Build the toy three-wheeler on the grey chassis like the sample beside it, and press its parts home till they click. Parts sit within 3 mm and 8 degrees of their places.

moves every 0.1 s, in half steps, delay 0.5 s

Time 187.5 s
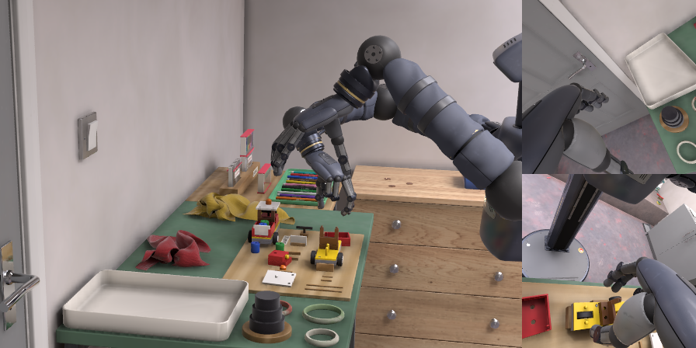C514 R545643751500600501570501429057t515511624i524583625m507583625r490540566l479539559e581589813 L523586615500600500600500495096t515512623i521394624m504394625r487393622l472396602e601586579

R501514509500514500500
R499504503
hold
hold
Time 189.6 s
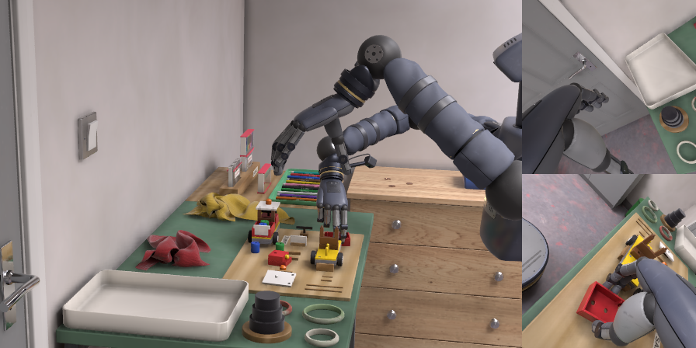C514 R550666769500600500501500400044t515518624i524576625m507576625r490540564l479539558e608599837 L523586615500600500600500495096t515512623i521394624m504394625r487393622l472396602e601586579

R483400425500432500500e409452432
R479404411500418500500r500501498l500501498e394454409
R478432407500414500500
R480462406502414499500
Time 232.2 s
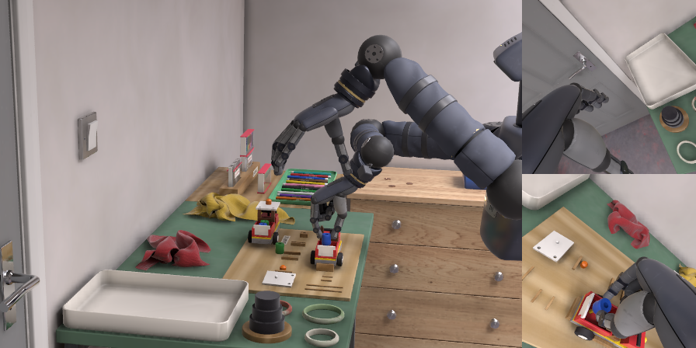C514 R539651724499600500402499519007t515531624i515562626m507544566r490541559l479541553e570609800 L523586615500600500600500495096t515512623i521394624m504394625r487393622l472396602e602585579

R501506502
R501508502
R500508500
hold
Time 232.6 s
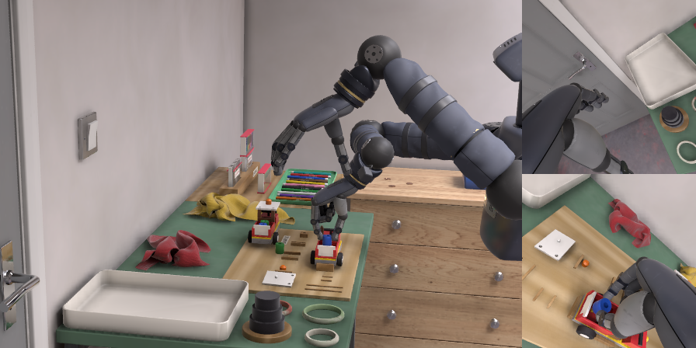C514 R539651723500600500402500518007t515531624i515562626m507544566r490541559l479541553e570610799 L523586615500600500600500495096t515512623i521394624m504394625r487393622l472396602e602585579

hold
hold
R500502500
R500504500
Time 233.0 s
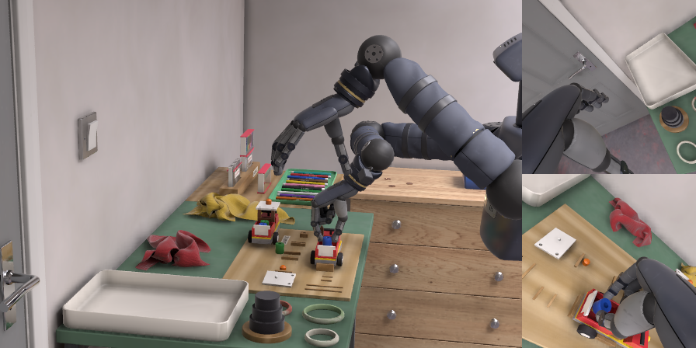C514 R539653724500600500402500518007t515531624i515562626m507544566r490541559l479541553e570610800 L523586615500600500600500495096t515512623i521394624m504394625r487393622l472396602e602585579

R500508500
R500510500
R501508502
R501506502
hold
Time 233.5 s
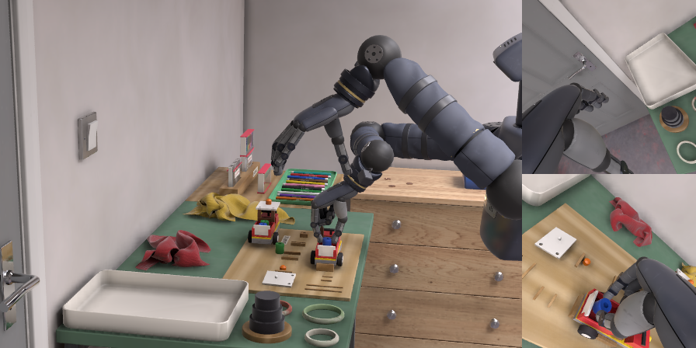C514 R539653724500600500402500518007t515531624i515562626m507544566r490541559l479541553e570611800 L523586615500600500600500495096t515512623i521394624m504394625r487393622l472396602e602585579

hold
hold
Rt501504499i501496499
Rt501500500i500499500
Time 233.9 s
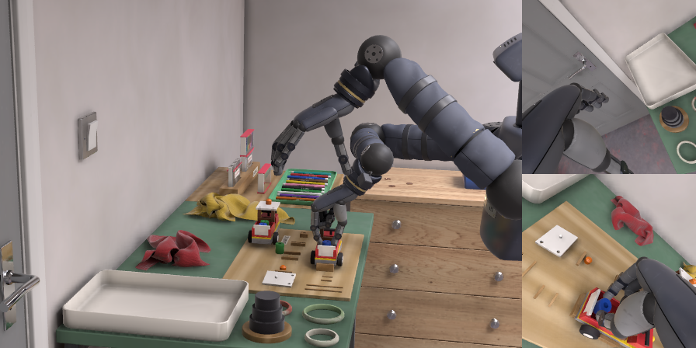C514 R539655724500600500402500518007t515531624i515562626m507544566r490541559l479541553e570612800 L523586615500600500600500495096t515512623i521394624m504394625r487393622l472396602e602585579

Rt500498500i500502500
Rt500497500i500503500
Rt500496500i500504500
hold
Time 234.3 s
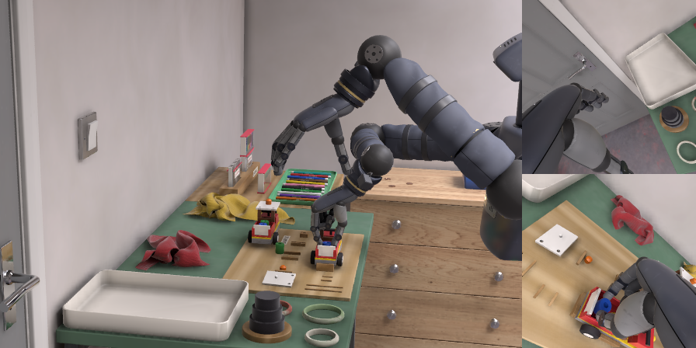C514 R539656724500600500402500518007t515531624i515562626m507544566r490541559l479541553e570612800 L523586615500600500600500495096t515512623i521394624m504394625r487393622l472396602e602585579

Rt500495500i499504500
Ri499504500
R500492500t500494501i499505500
R498480501
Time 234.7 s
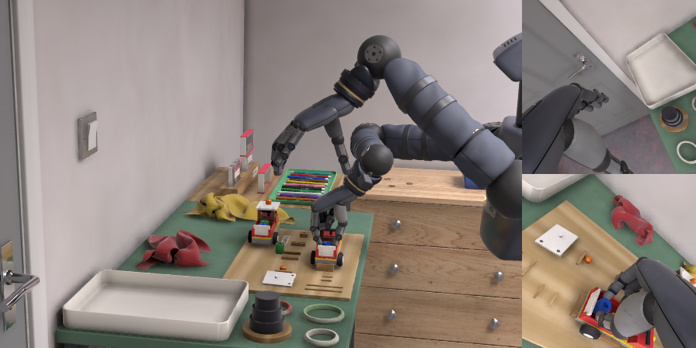C514 R539656724500600500402500518009t515530624i515563626m507544566r490541559l479541553e570612800 L523586615500600500600500495096t515512623i521394624m504394625r487393622l472396602e602585579

R488458510500502500500t499495500i499506500m500499503r500500502l500499502
R471436526500508500500t500499500i500502500m500499505r500499504l500498503
R458438541500512500500m500500505r500499504l500498503
R446464553500516500500i500498500m500500505r500499505l501499503
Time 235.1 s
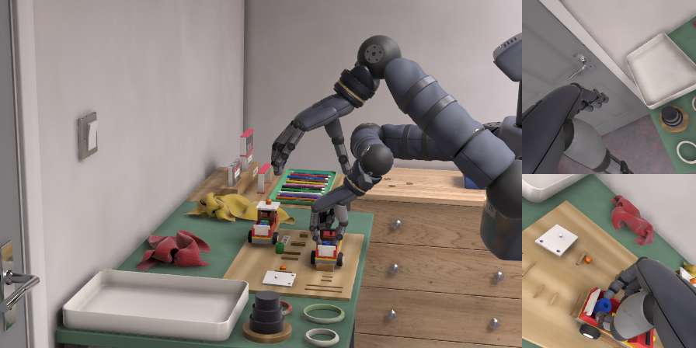C514 R539656724500600500402500518010t515529624i515564625m507544566r490541559l479541553e570612800 L523586615500600500600500495096t515512623i521394624m504394625r487393622l472396602e602585579

R438500559500518500500t500501500m500500502r500500502l500500502
R436534560500518500500i500499500m499500502r500500502l500500502
R437560557500518500500m499501502
R440576555500518500500r499500501l500500502
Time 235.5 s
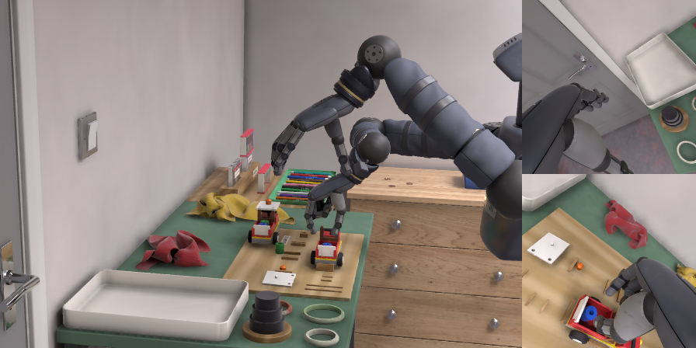C514 R536647726500600500402500521019t515523624i514571625m507543568r491541561l479540555e571607801 L523586615500600500600500495096t515512623i521394624m504394625r487393622l472396602e602585579

R454572544501514502500
R472548527501508502500r500500501
R487522513
hold
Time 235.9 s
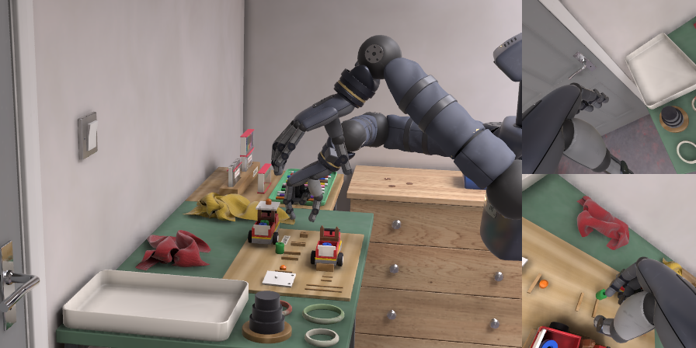C514 R524646738501600500406501533018t515524625i515570625m507543572r491540565l479539558e574606806 L523586615500600500600500495096t515512623i521394624m504394625r487393622l472396602e602585579

R500502500
hold
hold
R502502499
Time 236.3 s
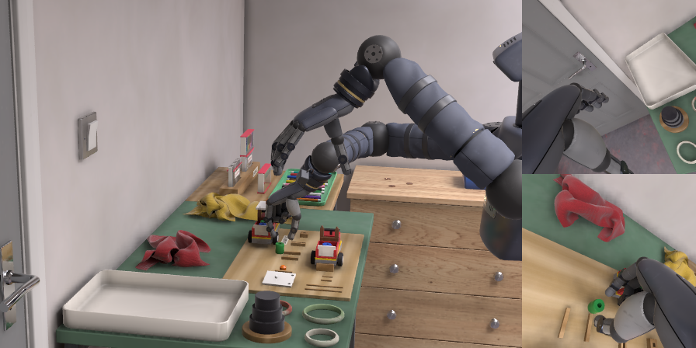C514 R513659748501600500409501542018t515524625i515570625m506544574r490540566l478539560e575613808 L523586615500600500600500495096t515512623i521394624m504394625r487393622l472396602e602585579

R501506497
R501514497
R500520500t500505500i500495500
R501518502
